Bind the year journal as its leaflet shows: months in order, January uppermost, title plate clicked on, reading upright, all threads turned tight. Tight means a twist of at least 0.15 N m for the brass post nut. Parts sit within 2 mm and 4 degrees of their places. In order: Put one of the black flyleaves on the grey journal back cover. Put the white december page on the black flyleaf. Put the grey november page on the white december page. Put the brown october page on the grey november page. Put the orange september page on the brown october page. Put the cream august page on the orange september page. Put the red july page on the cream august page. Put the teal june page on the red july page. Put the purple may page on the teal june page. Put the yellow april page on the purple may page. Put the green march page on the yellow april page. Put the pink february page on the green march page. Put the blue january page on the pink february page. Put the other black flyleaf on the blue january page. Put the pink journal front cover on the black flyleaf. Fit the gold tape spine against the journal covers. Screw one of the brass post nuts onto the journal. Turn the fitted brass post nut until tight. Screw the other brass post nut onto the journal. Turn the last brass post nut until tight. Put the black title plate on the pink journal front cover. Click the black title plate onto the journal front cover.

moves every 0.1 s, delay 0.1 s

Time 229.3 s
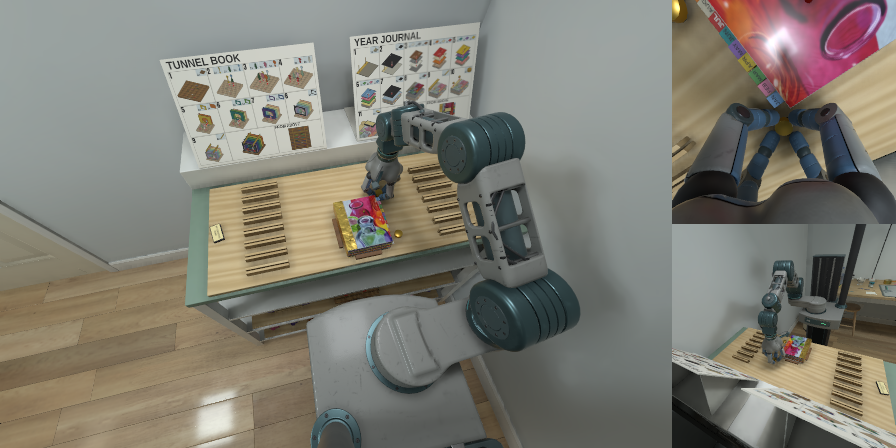C557 R537674395500600500462500593024t500480658i521500658m500522658r479500658e557574335 E490558

Rt500500499i500500499m500493499r500500499
Rt500502499i497500499m500497499r502500499
Rt500505497i492500496m500492496r507500496
Rt500509497i488500495m500489495r512500495
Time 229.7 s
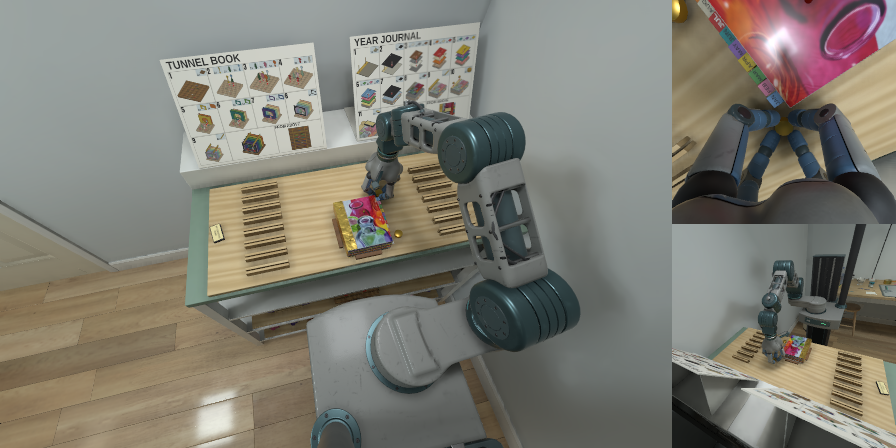C557 R537674395500600500462500593021t500481658i520500658m500521658r480500657e557574335 E490558

Rt500510496i486500494m500486493r515500494
R500496500500496500500r514500494
R500487503500489500500
R499477504500479500500m500486493
R495472502500469500500t500508496
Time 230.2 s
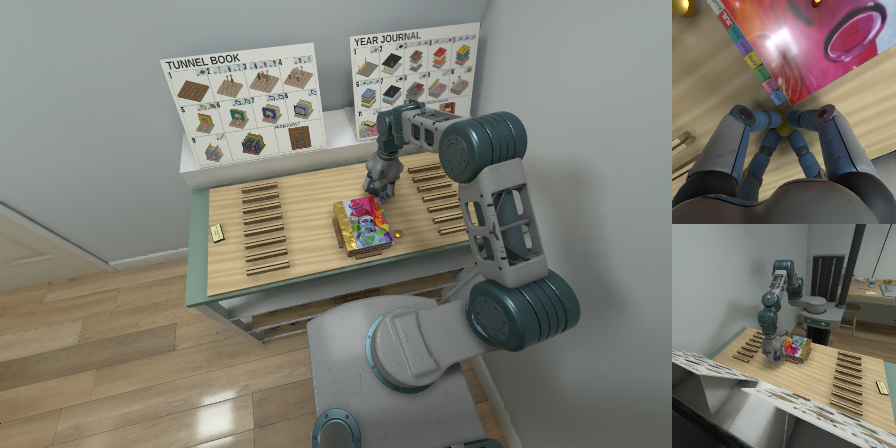C557 R537671395499600500452500588020t500482657i519500658m500521658r480500658e558571334 E490558

R490471498500461500500
R485474492500456499500e495490489
R480480486500454499500e493493486
R477485481500454500500
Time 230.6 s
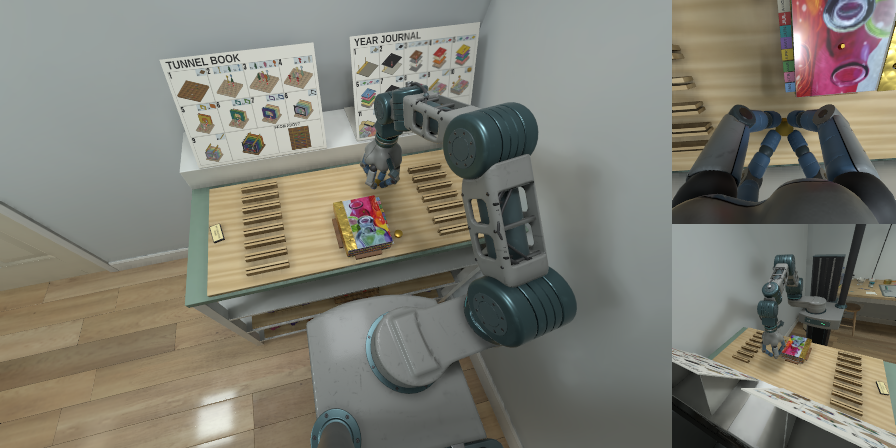C557 R532659393500600500411500546020t500482657i519500658m500521658r480500658e556566330 E490558

R475488479499453500500
R475490479499453500500
R475491480500453500500
R477492480500453500500
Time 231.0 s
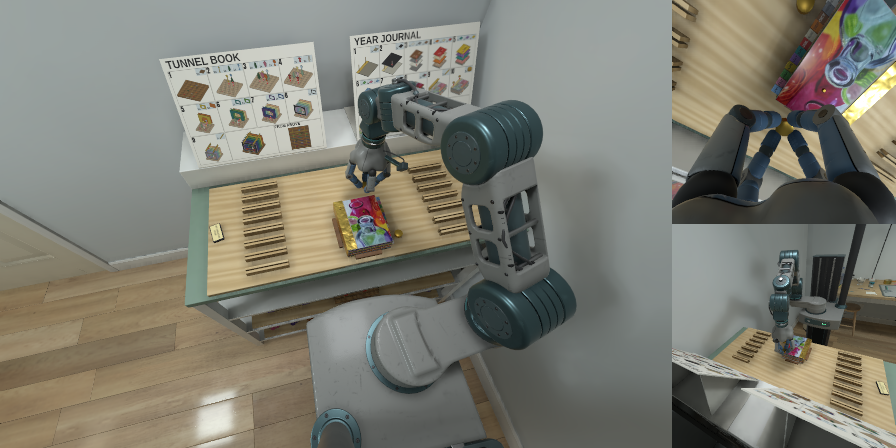C557 R522654385500600500403500478020t500482657i519500658m500521658r480500658e553562325 E490558

R478493482500453500500e493495490
R480494484500454500500e493497492
R482494485500454500500e494497493
R484495487500453500500
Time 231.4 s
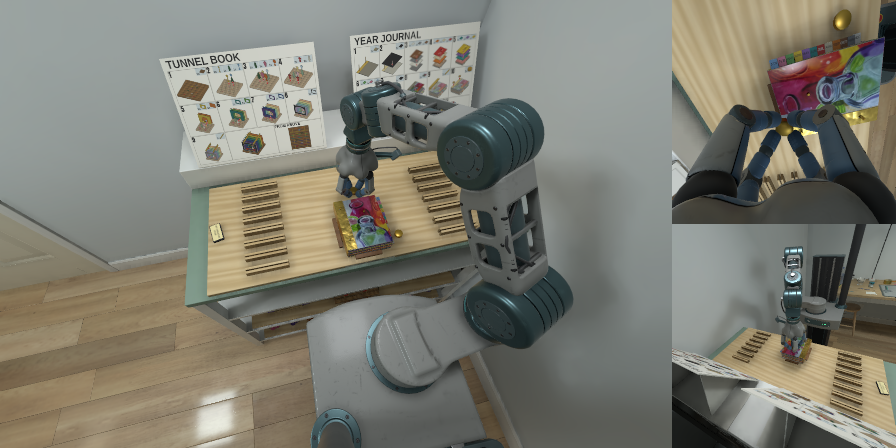C557 R513651377500600500440500420020t500482657i519500658m500521658r480500658e550560321 E490558

R485497489500455500500
R487499490500458500500
R489500492500462500500
R493502493500468500500
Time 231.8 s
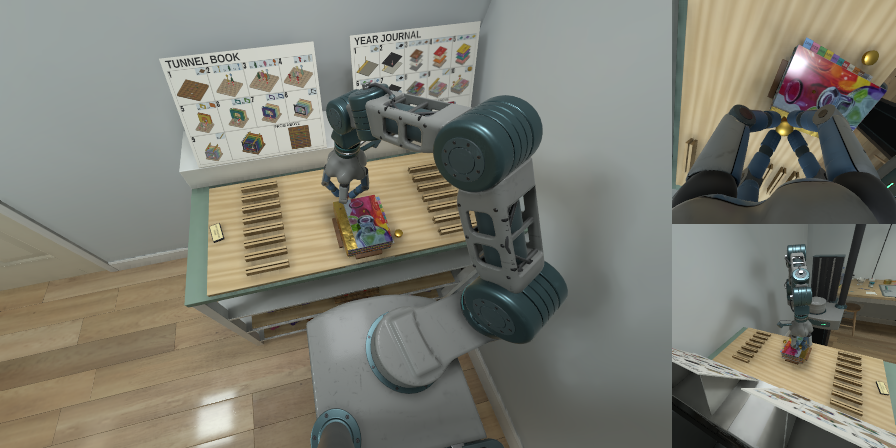C557 R506650373500600500501500400020t500482657i519500658m500521658r480500658e548558320 E490558

R495503496500475500500
R497504498500481500500
R499503499500488500500e498504500
R500502500
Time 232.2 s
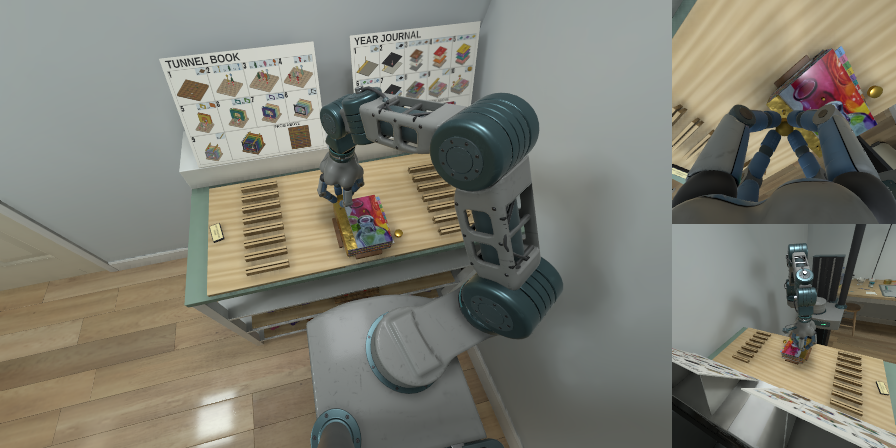C557 R504651371500600500535500406020t500482657i519500658m500521658r480500658e547558320 E490558

hold
hold
hold
hold
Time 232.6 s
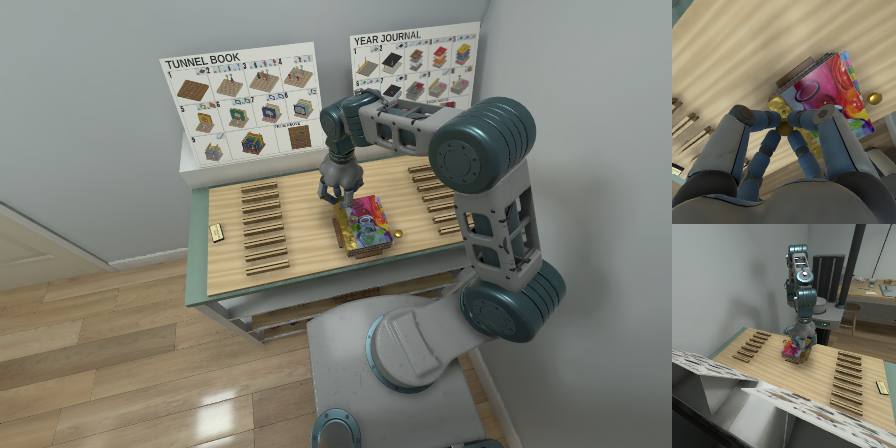C557 R504652371500600500537500407020t500482657i519500658m500521658r480500658e547559320 E490558

R500508500
R500515501
R500516501
R500512501
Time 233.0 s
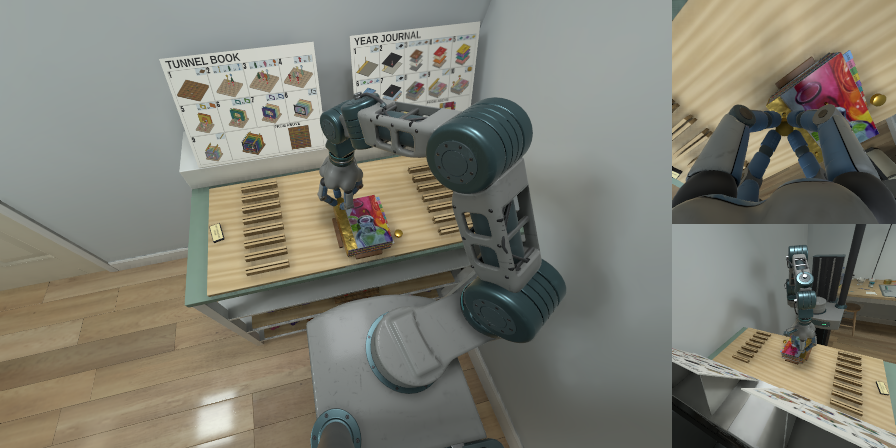C557 R504656371500600500537500407020t500482657i519500658m500521658r480500658e546560321 E490558

R500508500
R500506500
R500505500
R500504500
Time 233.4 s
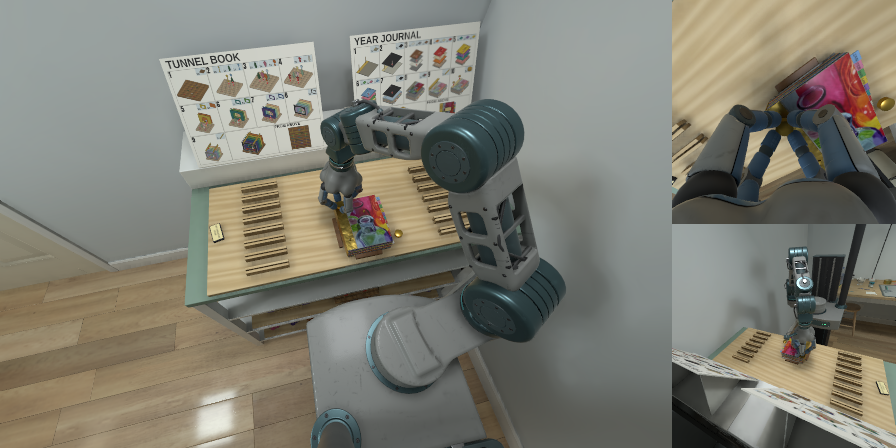C557 R504659372500600500537500407020t500482657i519500658m500521658r480500658e545561322 E490558

R500504500
R500503500
hold
hold
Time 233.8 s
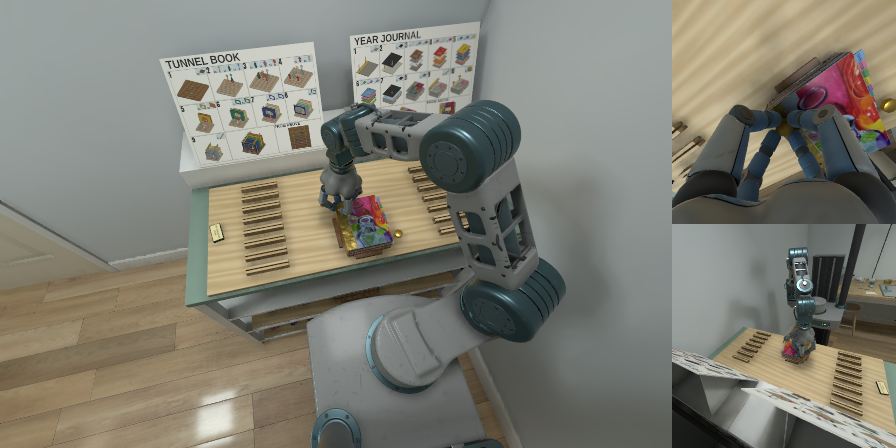C557 R504661372500600500537500407020t500482657i519500658m500521658r480500658e545561322 E490558

R500500500
R500500499500505501500
R500500499500526501500
R500500499500547500500e500503498
R499500500500557500500
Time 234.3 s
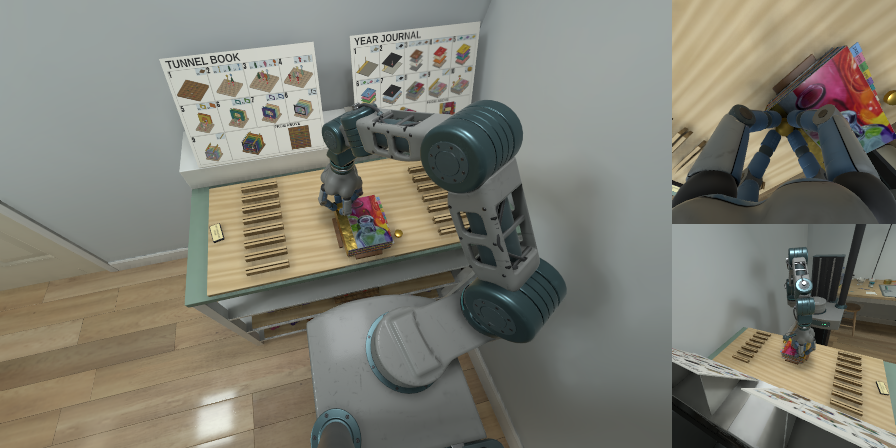C557 R504661371499600500511500401020t500482657i519500658m500520658r480500658e545562322 E490558

R499500500500559500500
R499500500499559500500e500503499
R499500500499559500500
R499500500500559500500
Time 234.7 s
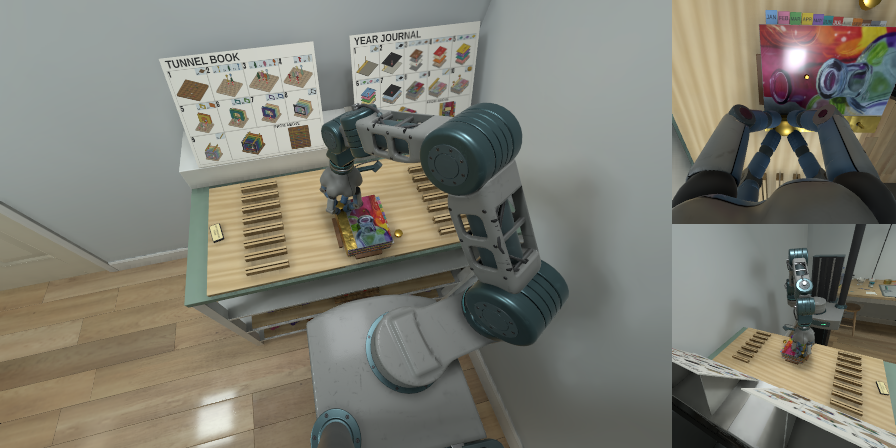C557 R505661371500600500431500427020t500481657i520500658m500520658r481500658e545563321 E490558

R499500500500559500500e500502498
R499500500500559500500
R499500500500559500500
R499500500500559500500e500504497
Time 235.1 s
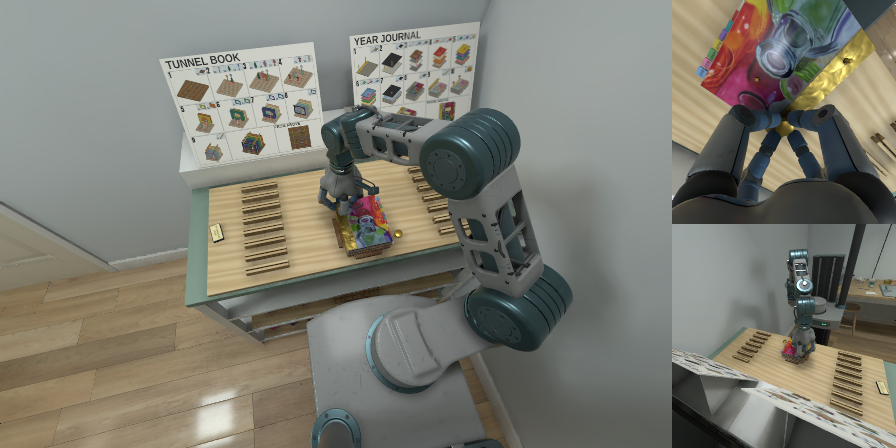C557 R504661371500600500400500506020t500481657i519500658m500520658r481500658e545563321 E490558

R499500501500559501500
R499500501500559501500
R499500501500559501500
R499500501500559500500e500505497
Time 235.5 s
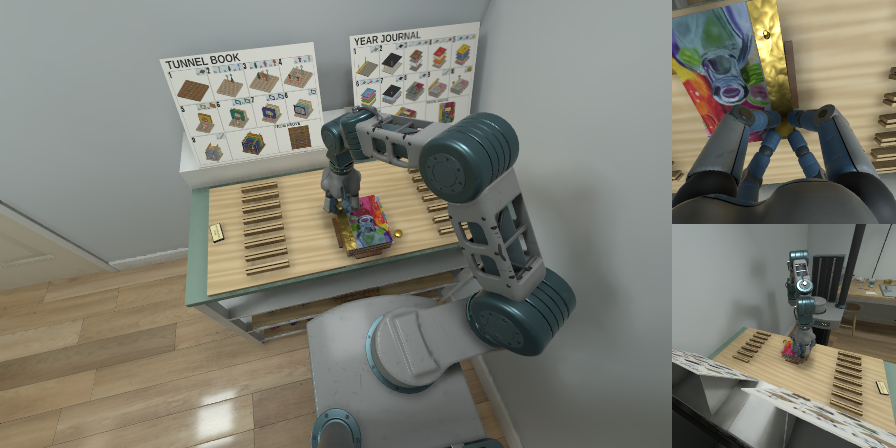C557 R504661371500600500441500581020t500481657i519500658m500520657r481500658e545564320 E490558

R500500501500559500500
R500500501500559501500
R500500501500559501500
R500500501500559500500e500504498
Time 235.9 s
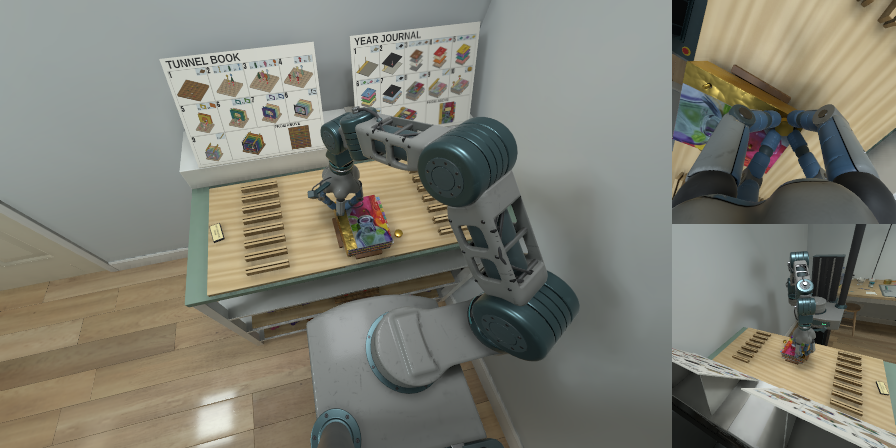C557 R504661371500600500524500597020t500481657i519500658m500520658r480500658e545565319 E490558

R501500501500559500500
R501500501500559500500
R501500501500559500500e500504498
R501500500500560500500
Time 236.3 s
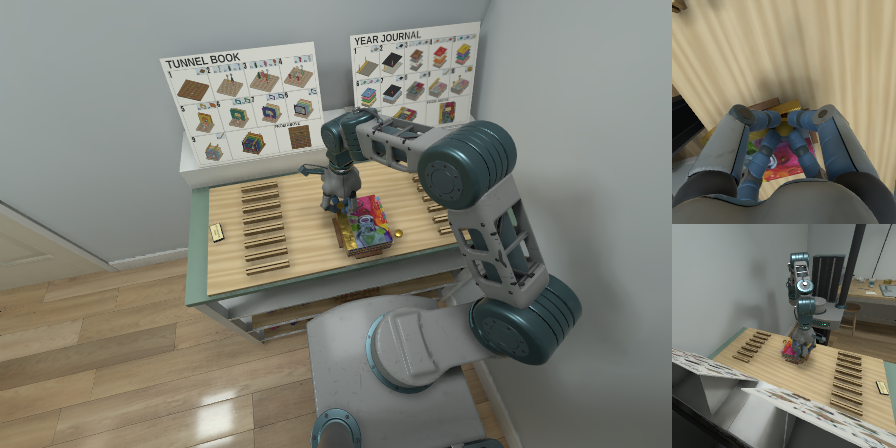C557 R504661371500600500590500544020t500481657i519500658m500520658r480500658e545567319 E490558

R501500500500560501500
R501500500500559501500t500508497i486500493m499487494r514500493
R501500500500555500500
R501500500500535500500
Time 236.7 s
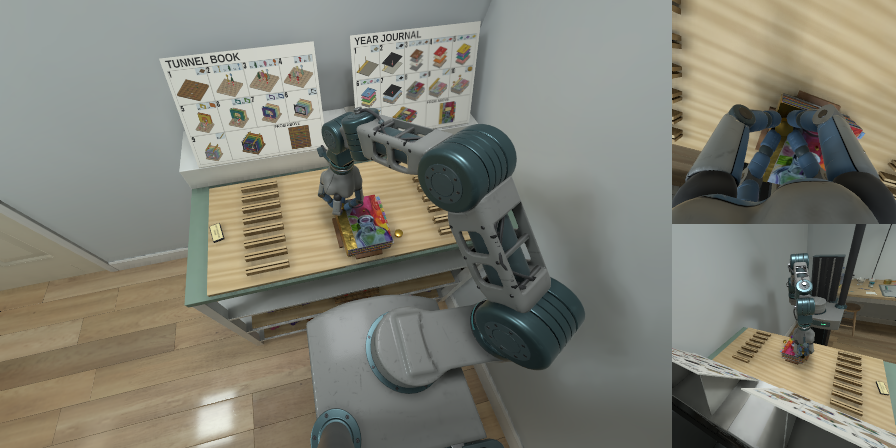C557 R504661371499600500591501459020t500481658i519500658m500520658r480500658e545567318 E490558

hold
R500500500
hold
Rt500506497i490500495m499490496r511500495
R500500500499499500500t500502499i496500498m500497498r504500498
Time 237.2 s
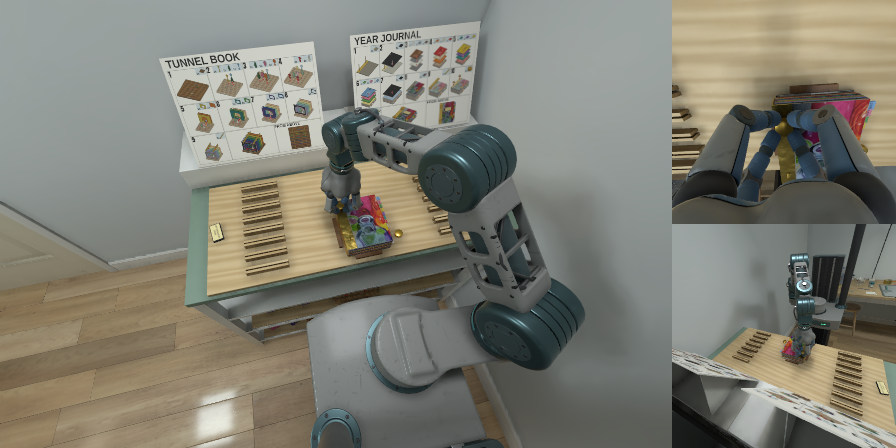C557 R504661371499600500581501441020t500481658i519500658m500520658r480500658e545567318 E490558

R500500500499494500500t500499500i501500500m500501500r499500500
R500500500500474500500t500497500i503500500m500503500r497500500
R500500499501453500500t500495500i505500500m500505500r495500500
R500500499501443500500t500494500i505500500m500505500r495500500
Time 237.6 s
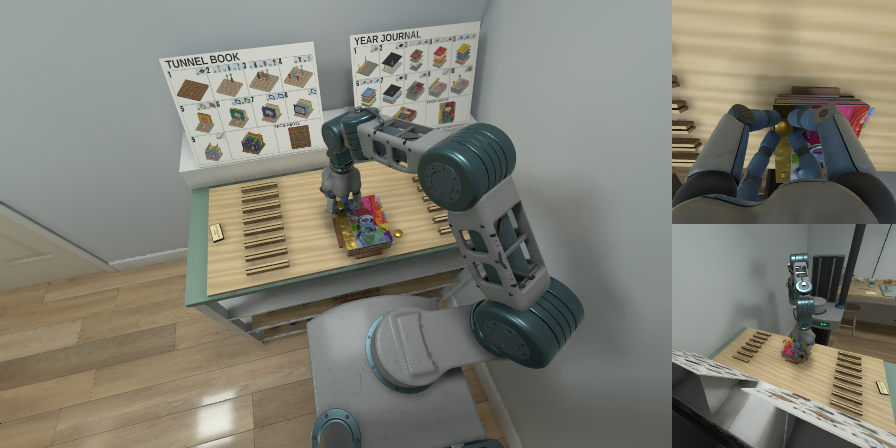C557 R504661371499600500593501464024t500479658i521500658m500522658r478500658e545566319 E490558

R500500500500441500500t500496500m500502500r497500500
R500500500500441500500t500499500e499500502
R500500501500441500500
R500500500500441500500
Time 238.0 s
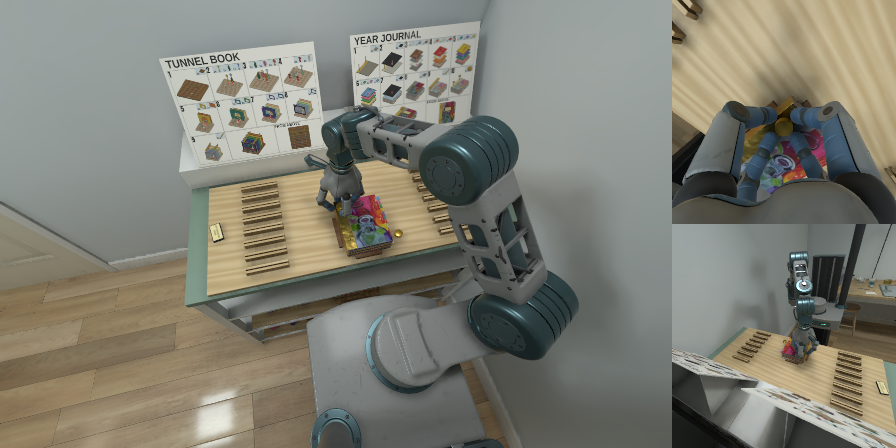C557 R504661371500600500588501548032t500475658i525500658m500525658r474500658e545566320 E490558

R500500500501441500500
R500500500500440500500i499500500e500498501
R500500500500440500500
R500500500500441500500
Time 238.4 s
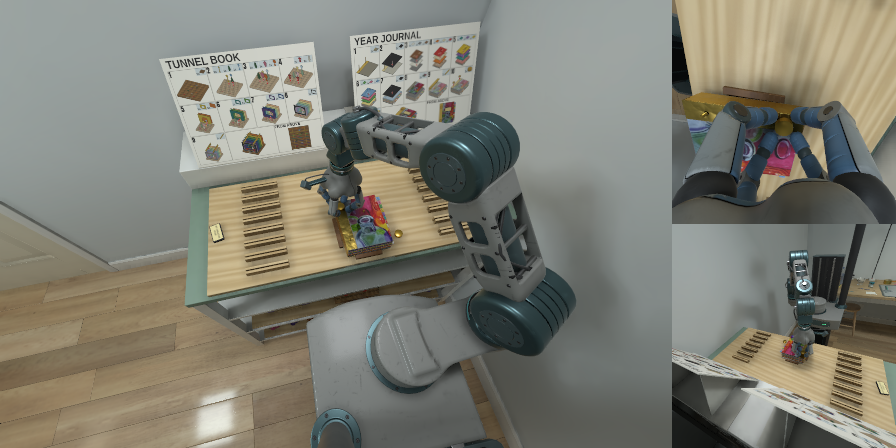C557 R504661372499600500518500598031t500475658i525500658m500525658r474500658e545564321 E490558

R500500500500441500500e500498501
R500500500501441500500
R500500499501441500500
R499500500500441499500e499499500
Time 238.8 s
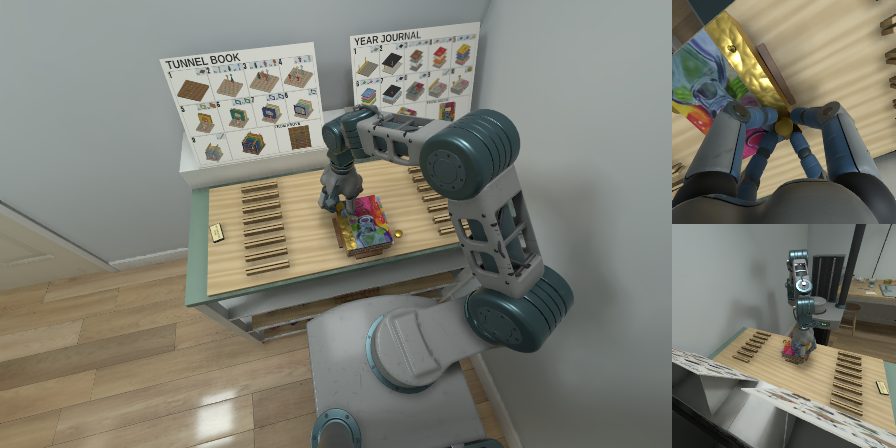C557 R504661371499600500436499576031t500475658i525500658m500525658r474500658e545563321 E490558

R500500500500441499500
R500500500500441500500
R500500500500441500500
R500500500500441500500e500500500
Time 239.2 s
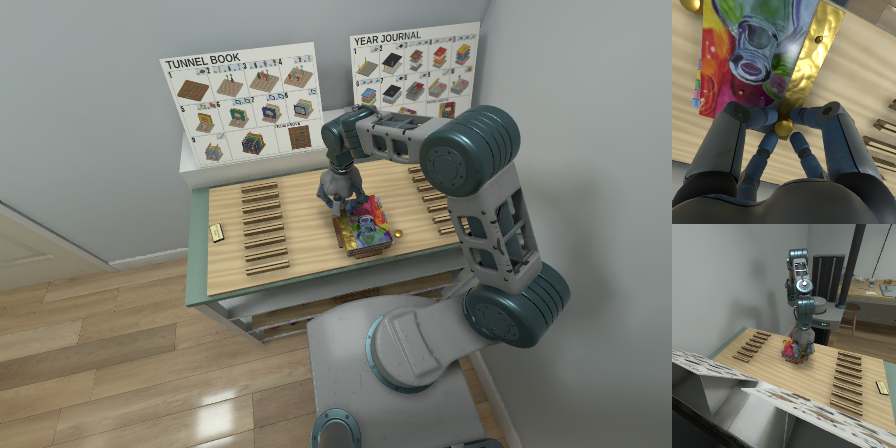C557 R504661371499600500400499499031t500475658i525500658m500525658r474500658e545562322 E490558

R500500500501441500500
R500500500501441500500
R500500500500441500500
R500500500500441500500e500499501
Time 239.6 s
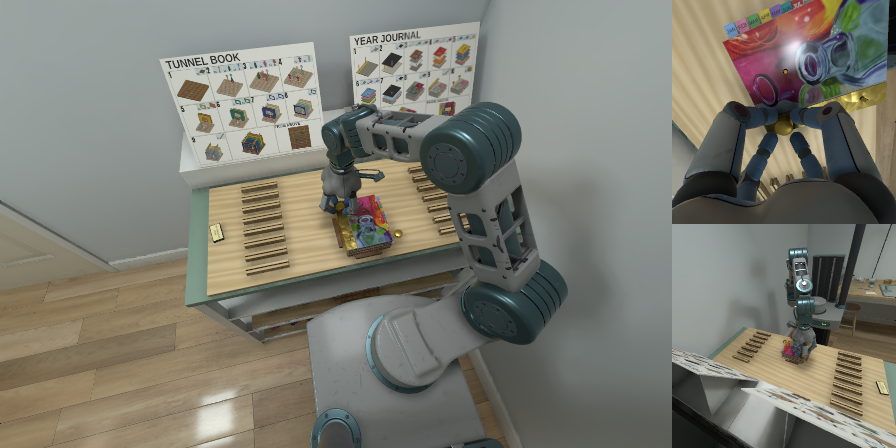C557 R504661371499600500437500422031t500475658i525500658m500525658r474500658e545561323 E490558

R500499500501441500500
R500499500501441500500
R500500500500445500500
R500501500500465500500
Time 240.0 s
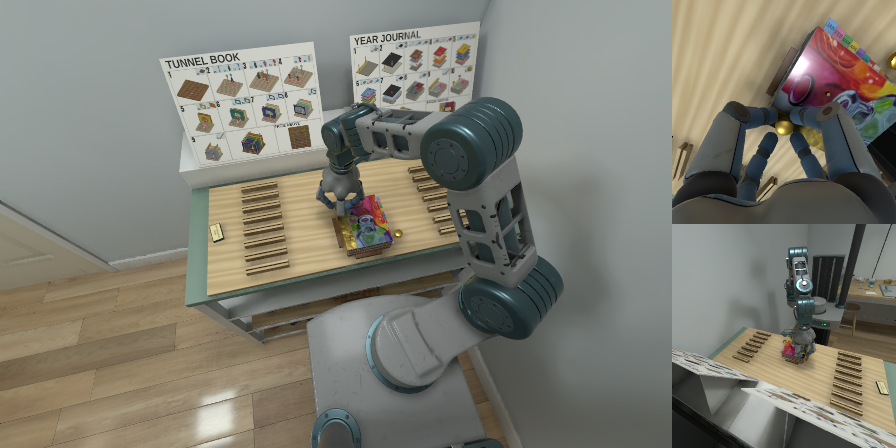C557 R504661371499600500519500402031t500475658i525500658m500525658r474500658e545560323 E490558

R500500500500487500500e501501498
hold
hold
R500501500500501499500t500506500i494500500m500494500r506500500
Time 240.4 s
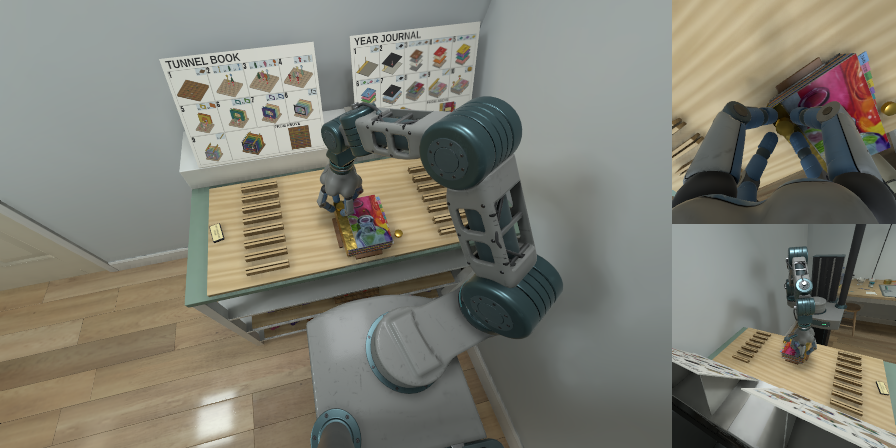C557 R504661371499600500539500408031t500475658i525500658m500525658r474500658e545561323 E490558

R500501499501506499500
R500500499501526500500t500506500i494500500m500494500r506500500
R500500499500547500500t500504499i499500499m500494499r506500499
R500500500500557500500t500503499i497500499m500498499r502500499e500504498
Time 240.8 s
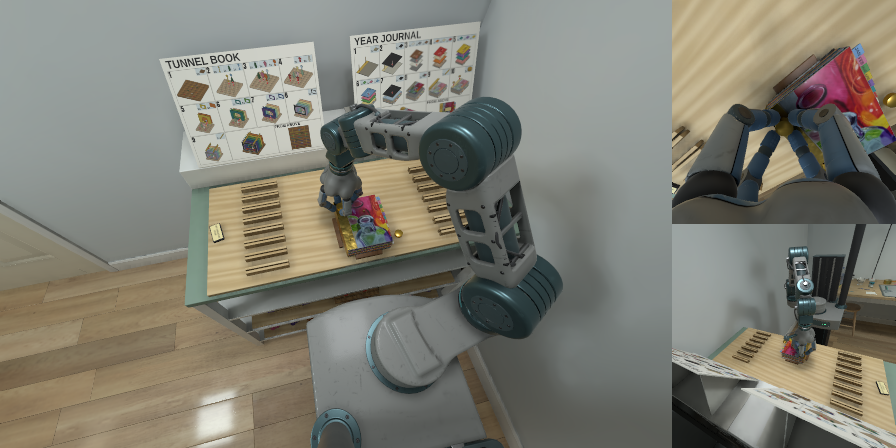C557 R504661371500600501514501401022t500479659i521500659m500521658r479500658e544560323 E490558

R500500500500559500500t500506497i492500496m500493497r507500497
R500500499500560500500t500508496i486500494m500489494r510500495
R500500500500559500500t500510495i485500493m500486493r513500493
R500500500500559500500e501503497
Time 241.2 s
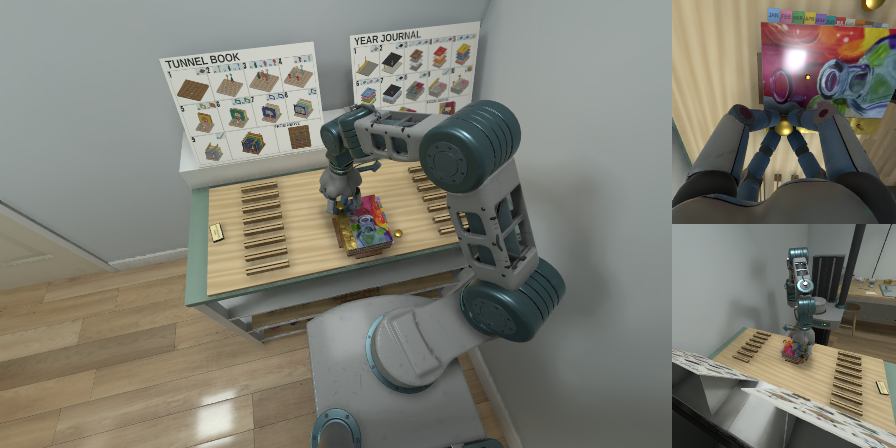C557 R504661371501600500433501426020t500480658i520500658m500519658r481500658e544561322 E490558

R500499499500559501500
R500499499500559501500
R500500500500559500500e500504498
R500499500500560500500
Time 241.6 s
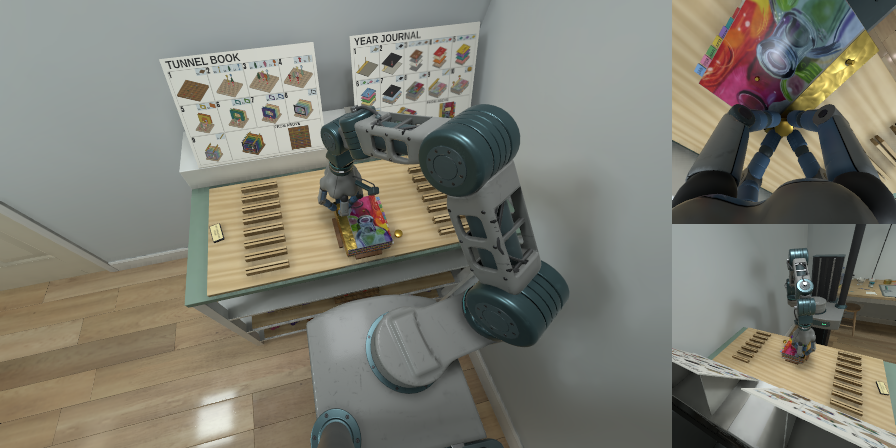C557 R504661371500600500400500504019t500481658i519500658m500519658r480500657e544563321 E490558

R500499500500560500500
R500500500500559501500
R500499500500559501500e502503497
R500499500500559500500
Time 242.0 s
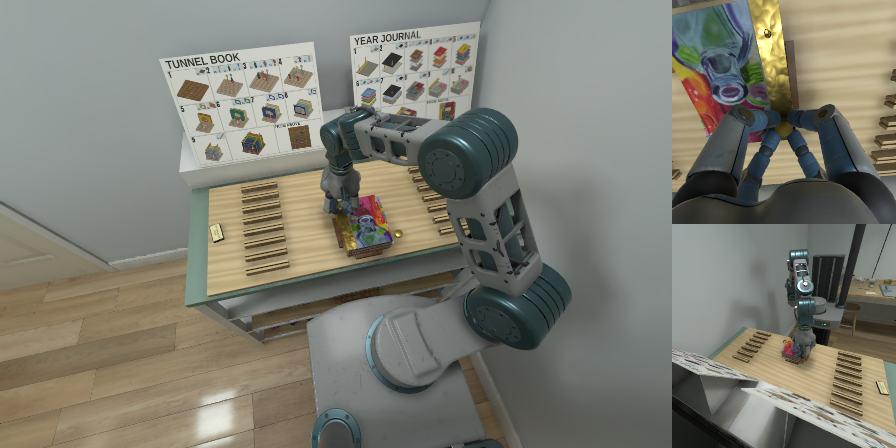C557 R504661371500600500440500580019t500481658i519500658m500519658r481500657e545564320 E490558

R500499500500559500500
R500499500500559500500
R500499500501560501500e501504496
R500499500501560500500
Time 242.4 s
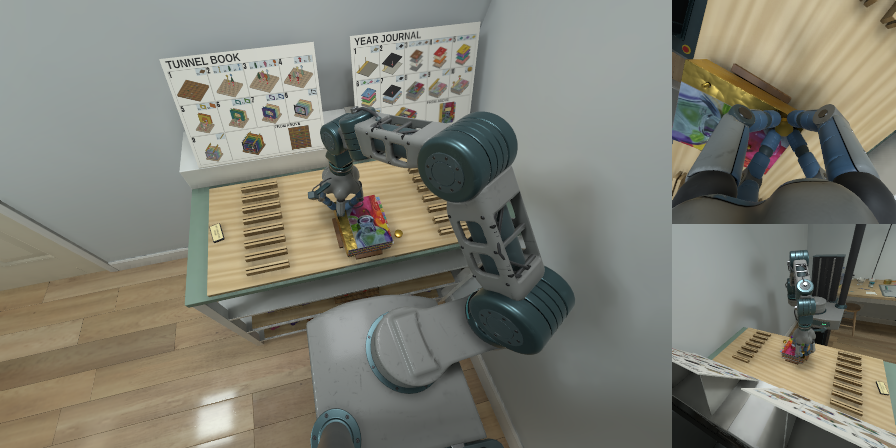C557 R504661371501600500523500597019t500481657i519500658m500520658r481500657e545565320 E490558

R500499499500559500500
R500500500500559501500
R500499500501559501500e501503496
R500499500501559500500
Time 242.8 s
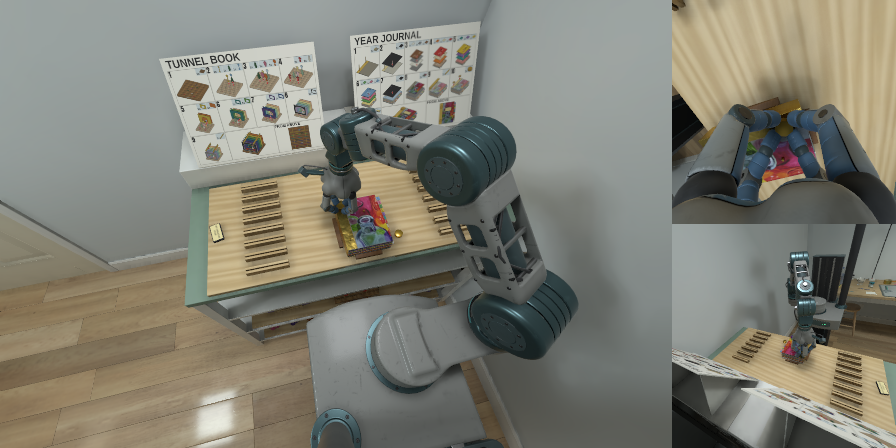C557 R504661371500600500590500544019t500481657i519500658m500520658r481500657e545566319 E490558

R500499500500559500500
R500500500500559501500e501504497
R500499500500555501500
R500499499500535500500
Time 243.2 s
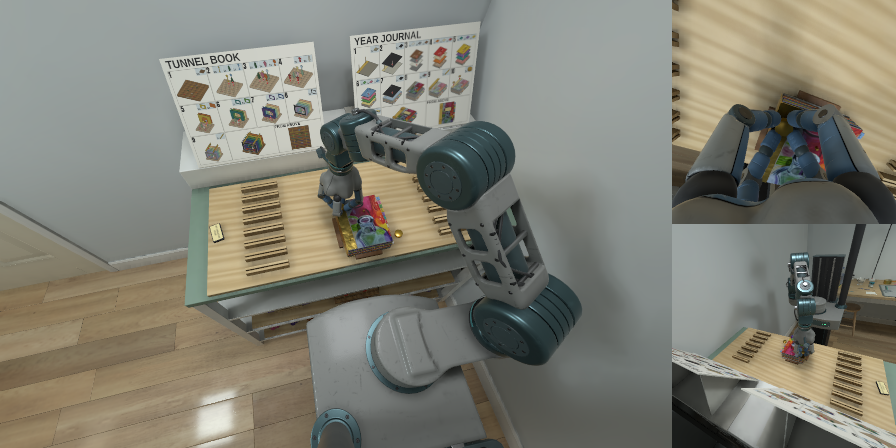C557 R504661371500600500591500459019t500481657i519500658m500520658r481500657e545568318 E490558

R500500500500513500500
hold
Rt500506498i490500496m500490496r508500497
Rt500505498i493500497m500493497r506500498
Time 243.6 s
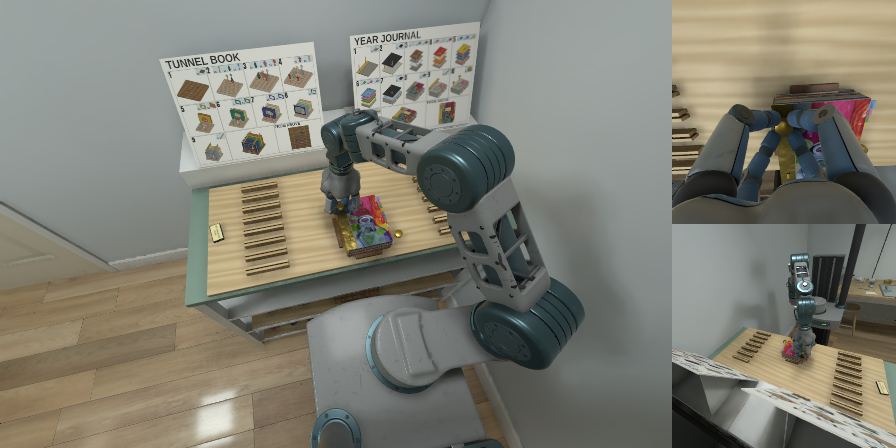C557 R504661371500600500581500441020t500481658i520500658m500520658r481500657e545568318 E490558

R500499500500499500500t500502499i498500499m500497499r502500499
R500500500500494500500t500499500i501500500m500501500r499500500
R500500500500474500500t500497500i503500500m500503500r497500500
R500500500500453499500t500495500i505500500m500505500r495500500e499499500
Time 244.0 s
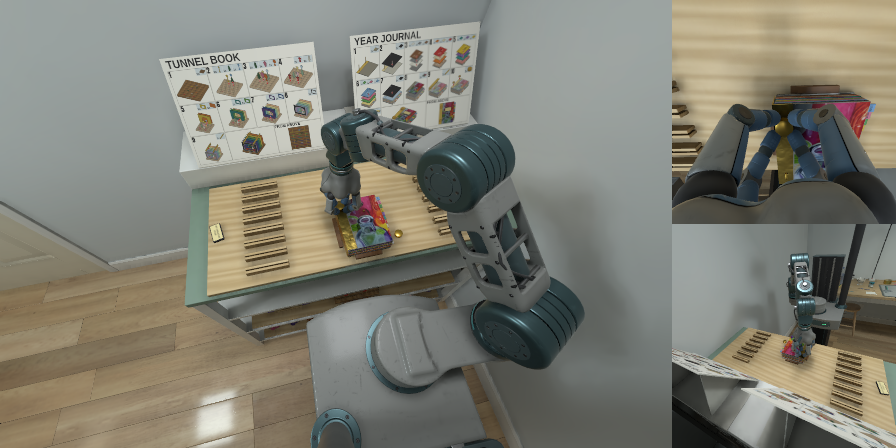C557 R504661371500600500590500455023t500479658i522500658m500521658r479500658e545567319 E490558

R500500500500443499500
R500500499500441500500r498500500
R500500500500441500500e501496501
R500500500500441500500
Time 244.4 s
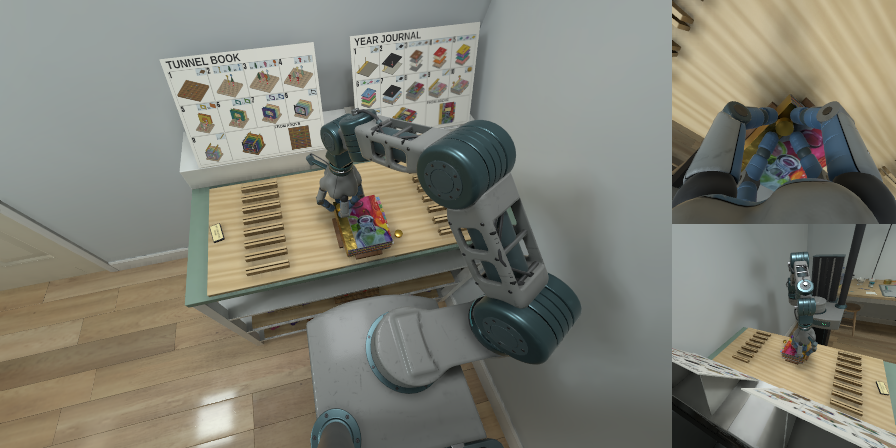C557 R504661371500600501592500539031t500475658i525500658m500525658r475500658e545566319 E490558

R499499500500441500500
R500500500500441499500e499498501
R500500500500441499500i500500499
R500500499499441500500
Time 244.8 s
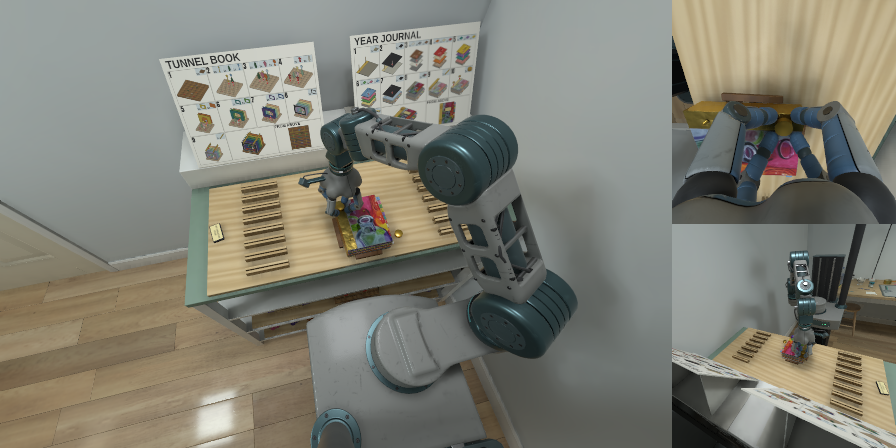C557 R504661371500600501529499596031t500475658i526500658m500525658r475500658e545565320 E490558

R500500500499441500500e500499503
R500500501500441500500
R500499500500441499500
R500500500500441499500e498499502
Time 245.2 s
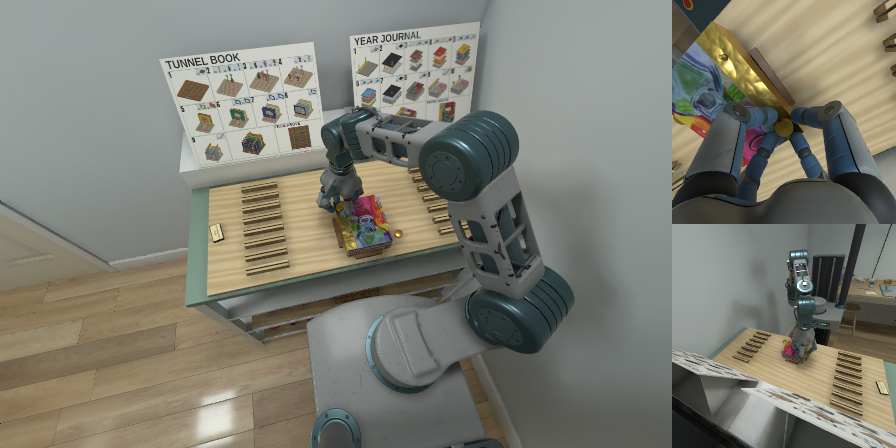C557 R504661371500600500445500583031t500475658i525500657m500525658r475500658e545563321 E490558

R500501500500441500500
R500500500500441500500
R500499500500441500500e500498501
R500500500500441499500
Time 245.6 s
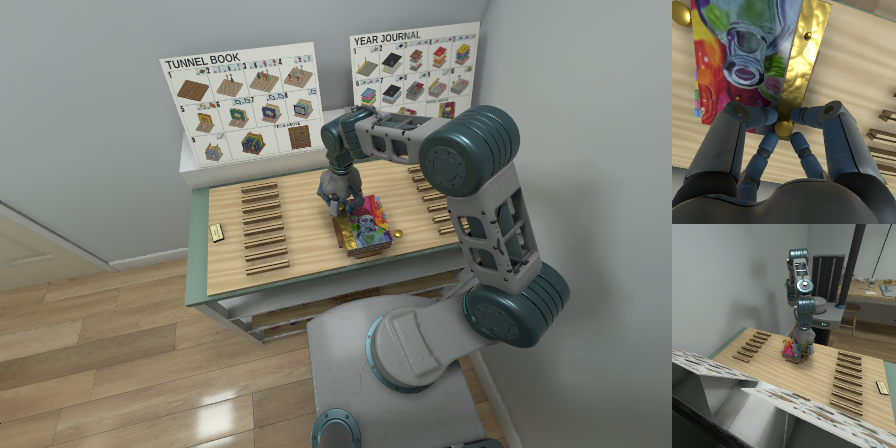C557 R504661371500600500401500510031t500475658i525500657m500525658r475500658e545563321 E490558

R501500499500441499500
R500500500500441500500e500498501
R499500500500440500500
R500499500500441500500
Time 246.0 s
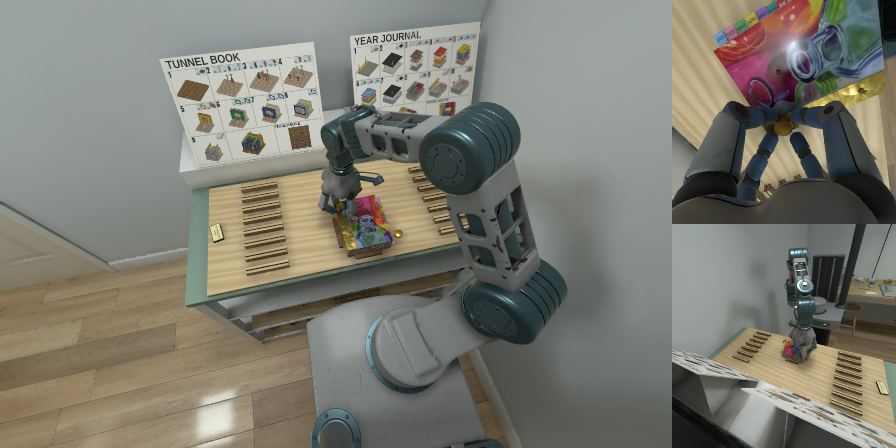C557 R504661371500600500429500430031t500475658i525500657m500525658r475500658e544561322 E490558

R500500501500441500500e500499501
R500500500500441500500
R501500499500441500500
R500500500500445500500
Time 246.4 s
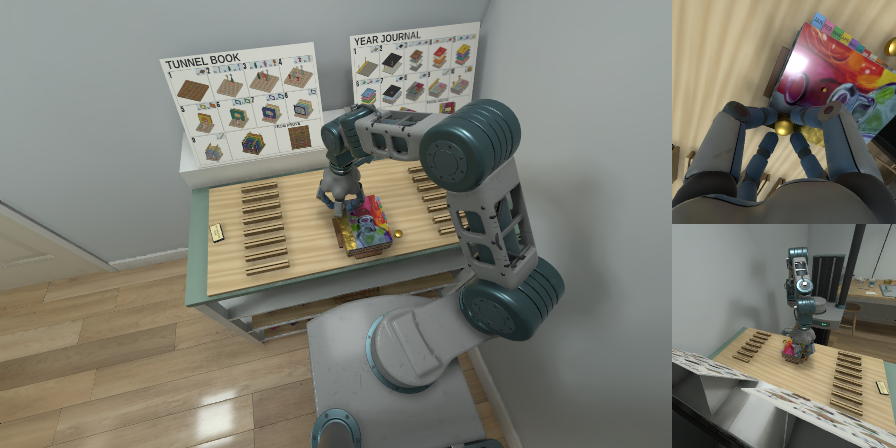C557 R504661371500600500509500400031t500475658i525500657m500525658r475500658e544561323 E490558

R500500501501465500500e500500499
R500500500501487500500
hold
hold
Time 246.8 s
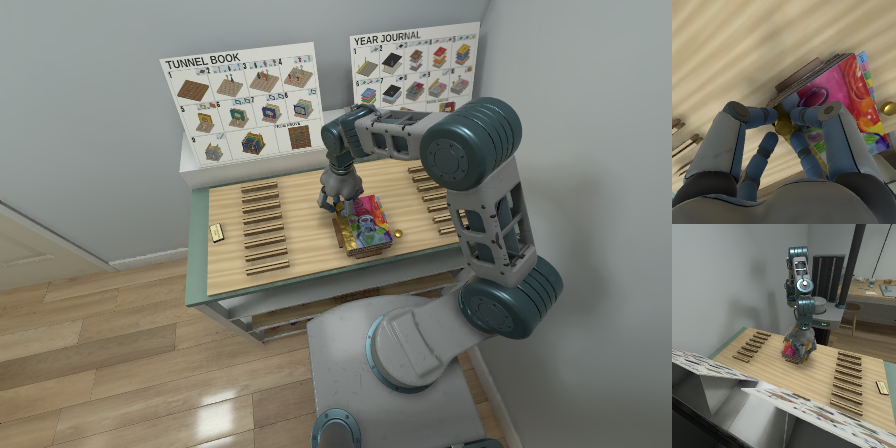C557 R504661371500600501539501408031t500475658i525500657m500525658r475500658e544560323 E490558

R500500500500502500500t500506499i495500500m500494499r505500500
R500500500499506500500
R500500500499526500500t500506500m500494500r505500500
R500500500500547500500t500499500i495500500m500495500r505500500
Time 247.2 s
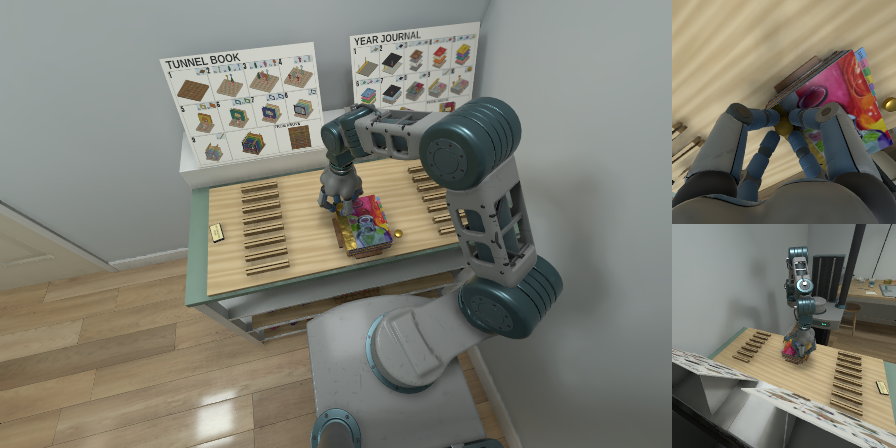C557 R504661371500600500523500403022t500480658i522500657m500521658r479500658e544561323 E490558

R500499499500557499500t500499500i495500500m500501500r501500500e500503497
R500500499500559500500t500504498i496500498m500495497r505500497
R500500500500560500500t500508497i493500496m500492496r509500495
R500500501500559500500t500510496i489500494m500487494r514500493
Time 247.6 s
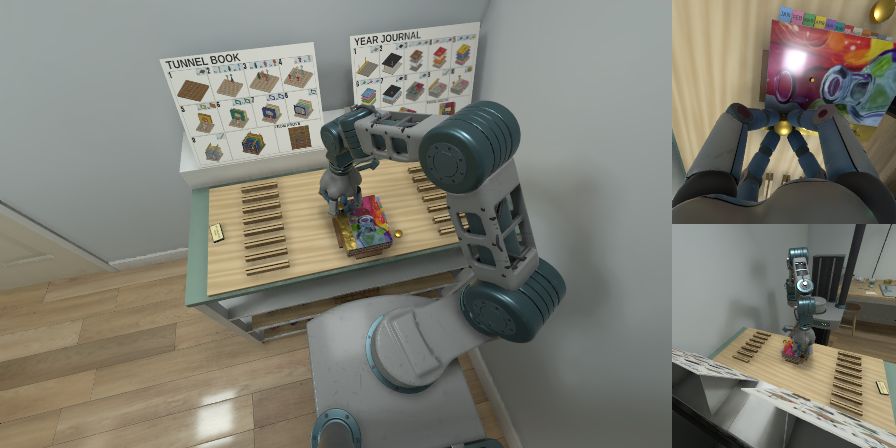C557 R504661371500600500441500419021t500480657i520500657m500520657r480500658e544561322 E490558

R500500500500559500500e501504497
R500499500500559500500
R500499500500559500500m500489495
R500500500500559500500
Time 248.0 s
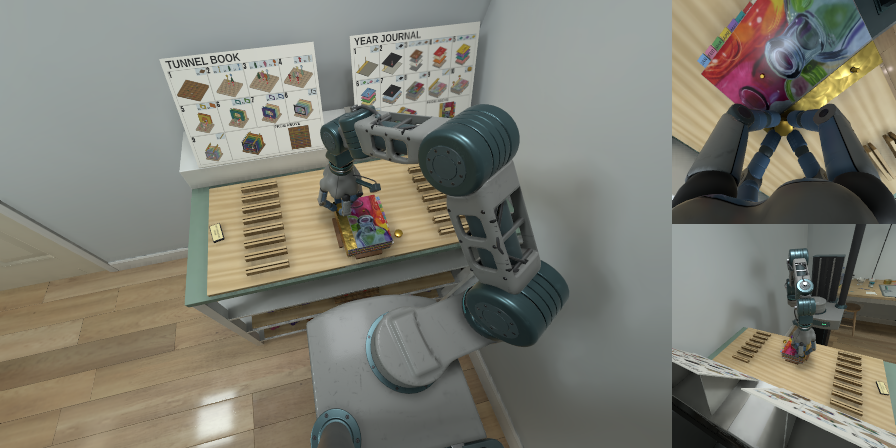C557 R504661371500600500400500493020t500480657i519500657m500519657r481500657e544562322 E490558

R500499500500560500500e501502498
R500499500500560500500
R501499500500559500500
R500499499500559500500e500504498
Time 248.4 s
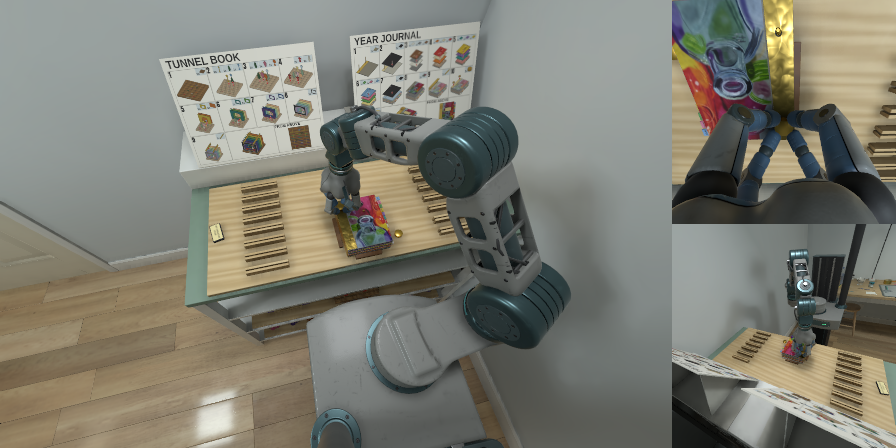C557 R504661371501600500432500573020t500480657i519500657m500519657r481500657e544563321 E490558

R500499499500559500500
R500499499500559500500
R500499500500559500500e501504497
R500499500501559500500
